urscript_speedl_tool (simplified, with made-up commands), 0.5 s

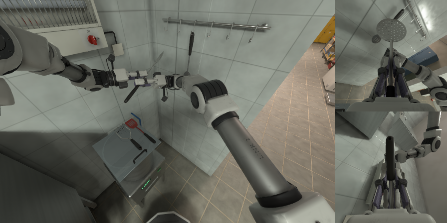R -141 271 486, -87 -20 -46, 45 -70 -55, 18. L -118 250 533, 84 12 53, 45 -70 -55, 8. Camera 1628, 0 68 73, 100 0 0

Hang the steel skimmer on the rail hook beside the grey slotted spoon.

right: speedl(in_tool([0.000, 0.000, 0.000, 0.00, 0.00, 0.00]), a=5)
right: rq_move(255)
left: speedl(in_tool([0.000, 0.000, 0.000, 0.00, 0.00, 0.00]), a=5)
left: rq_move(119)
